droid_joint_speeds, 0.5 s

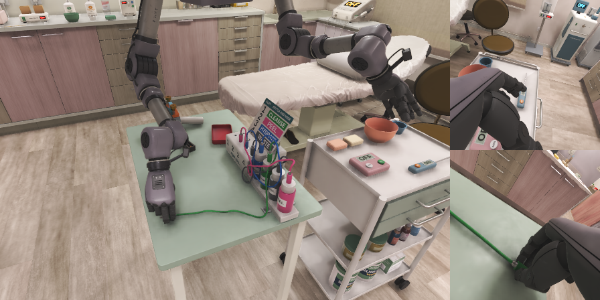R joints -8 20 77 0 -37 32, 407 -465 16, -1 -2 -100, 91 -40 0, 8, tips 14 33 124, 21 56 126, 5 56 125, -12 41 58, -27 39 53. L joints 34 -11 74 137 79 -60, 695 177 262, 70 -7 -71, 15 -96 25, 96, tips 15 12 123, 26 -105 124, 5 -106 125, -16 -106 122, -40 -102 103. Torso joints 584. Base. Camera 947 -662 623, -67 49 -57, 59 81 0

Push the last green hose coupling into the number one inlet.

[-0.39, 0.24, 0.71, 0.63, -0.14, 0.05, 1.00, 0.000, 0.000, 0.000, 0.000, 0.000, 0.000, 0.000, 0.000, 0.000, 0.000, 0.002, -0.003, 0.000, 0.002, -0.003, 0.00, 0.00, 0.00, 0.00, 0.00, 0.00, 0.00, 0.000, 0.000, 0.000, 0.000, 0.000, 0.000, 0.000, 0.000, 0.000, 0.000, 0.000, 0.000, 0.000, 0.000, 0.000, 0.000, 0.000, 0.000, 0.000]
